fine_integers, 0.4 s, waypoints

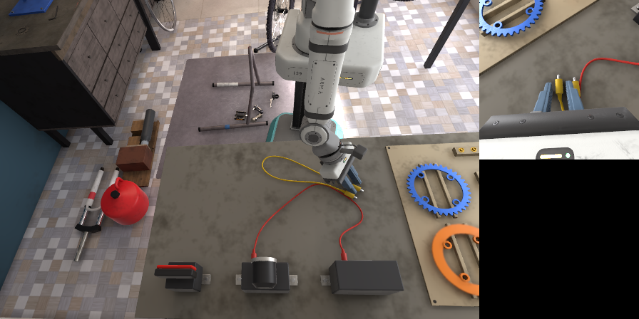R 536 185 896, 20 59 -78, 95 -31 1, 24. Camera 924 51 1635, -47 -24 -85, -27 96 -12
53625,18468,89575,-21437,-15662,-7576,2365

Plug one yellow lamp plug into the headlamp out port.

53449,18578,89207,-21464,-15726,-7502,0
